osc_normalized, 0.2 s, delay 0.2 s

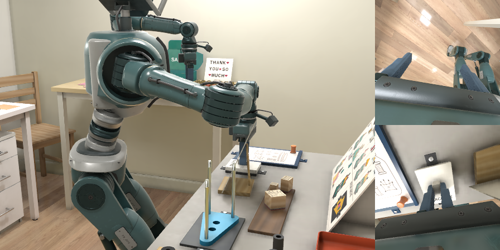R 376 -173 35, 0 0 -100, -42 -91 0, 15. L 263 402 184, 0 0 -100, 0 -100 0, 110. Base. Camera 102 -1405 473, 8 96 -25, 100 -8 0

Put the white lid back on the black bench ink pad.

[0.000, 0.000, 0.000, 0.000, 0.000, 0.000, 0.01, 0.000, 0.000, 0.000, 0.000, 0.000, 0.000, -1.00, 0.000, 0.000, 0.000]
